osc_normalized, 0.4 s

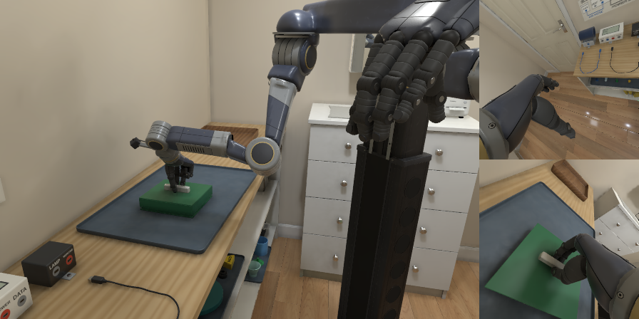R 378 -418 63, 0 0 -100, -70 -71 0, 12, tips 15 31 124, 24 58 125, 6 58 125, -10 43 56, -22 42 51. L 383 390 460, 0 0 -100, -100 0 0, 96, tips 15 12 123, 21 -106 124, 4 -106 125, -13 -107 122, -28 -104 102. Base. Camera 701 631 542, -44 -83 -33, -88 47 0

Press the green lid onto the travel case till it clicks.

[-0.001, -0.001, -0.065, 0.000, 0.000, 0.000, 1.00, 0.000, 0.000, 0.000, 0.000, 0.000, 0.000, 0.000, 0.000, 0.000, 0.000, 0.000, 0.000, 0.000, 0.000, 0.000, 0.000, 0.000, 0.000, 0.000, 0.000, 0.000, -1.00, 0.000, 0.000, 0.000, 0.000, 0.000, 0.000, 0.000, 0.000, 0.000, 0.000, 0.000, 0.000, 0.000, 0.000, 0.000, 0.000, 0.000, 0.000]
